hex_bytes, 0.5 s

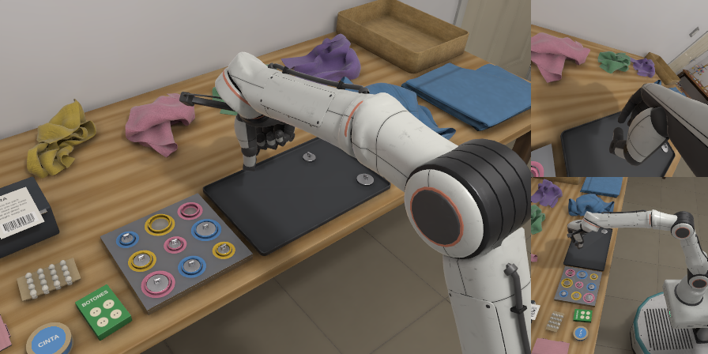R -12 678 844, -1 100 -1, 25 1 97, 2, tips 24 50 155, 25 84 156, 9 62 105, -14 57 94, -31 56 84. Camera 1529, 1 65 76, 100 -2 0

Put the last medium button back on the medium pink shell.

45EC3583F8027FCB8FFB6800800800800800800800800800800800800800800800
